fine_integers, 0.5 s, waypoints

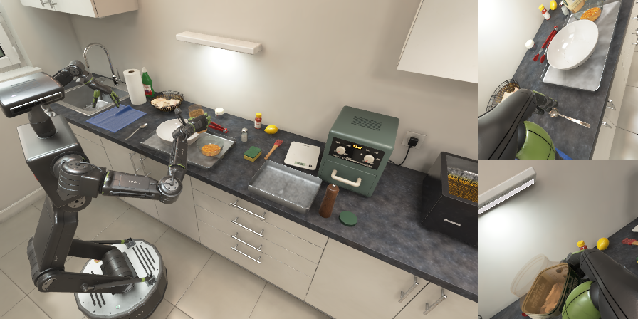R 659 -6 215, 38 87 -32, 93 -35 15, 73, tips 15 4 125, 21 91 126, 4 92 126, -13 92 122, -28 88 110. L 314 379 238, -14 4 -99, -94 31 14, 96, tips 15 12 123, 21 -106 124, 4 -106 125, -13 -107 122, -28 -104 102. Base. Camera 63 -1079 911, 49 60 -63, 77 -63 1
65902,-635,21492,-17222,-13379,-13726,7259,1496,381,12451,2106,9125,12553,400,9155,12551,-1292,9151,12159,-2772,8756,10962,31395,37899,23798,17852,-24733,-1775,9600,1508,1200,12309,2109,-10567,12423,398,-10621,12529,-1253,-10688,12155,-2814,-10438,10221,0,0,0

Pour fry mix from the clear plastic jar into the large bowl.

65911,6947,21692,-15940,-18491,-12285,5769,1726,3747,12020,2071,7259,12544,456,8072,12498,-1270,8762,12169,-2767,8678,10983,31397,37935,23793,17856,-24738,-1784,9600,1507,1197,12310,2109,-10566,12423,398,-10620,12529,-1253,-10687,12155,-2814,-10438,10221,9,-16,2
